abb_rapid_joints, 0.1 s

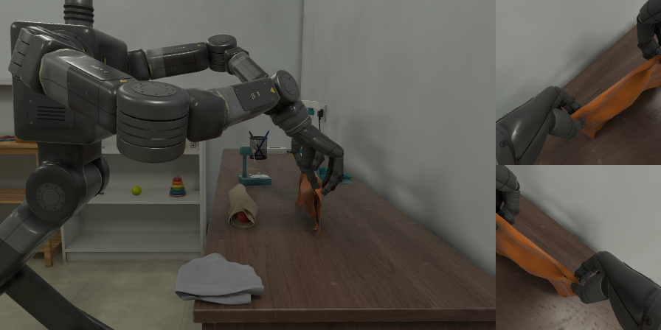R joints 70 43 -68 101 47 -73 54, 558 -173 909, -1 5 -100, 100 5 -1, 0, tips 17 40 123, 21 55 125, 4 54 125, -13 49 122, -27 51 109. L joints 106 18 -119 91 63 -51 83, 564 24 907, -1 -4 -100, -99 12 1, 0, tips 16 -41 122, 21 -56 125, 4 -55 124, -12 -52 121, -28 -54 109. Torso joints 279. Base. Camera 374 -993 1108, 4 98 -18, 100 -3 1
T_ROB_R: MoveAbsJ [69.9,42.9,-68.2,100.8,47.3,-73.2,53.7], vmax, fine, tool0;
T_ROB_R: g_MoveTo 0.0;
T_ROB_R: Set_thumb [16.8,40.0,123.3];
T_ROB_R: Set_index [21.3,55.2,125.2];
T_ROB_R: Set_middle [4.3,53.9,124.9];
T_ROB_R: Set_ring [-12.7,49.4,121.9];
T_ROB_R: Set_little [-27.2,50.9,109.3];
T_ROB_L: MoveAbsJ [106.4,18.3,-118.6,91.2,63.5,-51.1,82.5], vmax, fine, tool0;
T_ROB_L: g_MoveTo 0.0;
T_ROB_L: Set_thumb [16.1,-41.4,122.4];
T_ROB_L: Set_index [20.9,-56.1,124.7];
T_ROB_L: Set_middle [4.3,-55.4,124.5];
T_ROB_L: Set_ring [-12.4,-51.9,121.4];
T_ROB_L: Set_little [-27.9,-53.8,109.3];
Set_torso [278.9];
Set_base [0.0,0.0,0.0];

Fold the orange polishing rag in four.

T_ROB_R: MoveAbsJ [71.6,43.6,-68.3,101.6,49.7,-74.1,53.1], vmax, fine, tool0;
T_ROB_R: Set_thumb [16.8,57.0,116.3];
T_ROB_R: Set_index [20.3,44.4,121.1];
T_ROB_R: Set_middle [4.0,49.2,122.6];
T_ROB_R: Set_ring [-12.7,49.8,121.7];
T_ROB_R: Set_little [-27.1,50.9,109.3];
T_ROB_L: MoveAbsJ [107.9,18.7,-117.9,92.9,64.4,-52.8,83.3], vmax, fine, tool0;
T_ROB_L: Set_thumb [17.0,-55.0,116.6];
T_ROB_L: Set_index [20.3,-47.6,121.6];
T_ROB_L: Set_middle [4.5,-52.2,123.5];
T_ROB_L: Set_little [-27.7,-54.6,109.3];
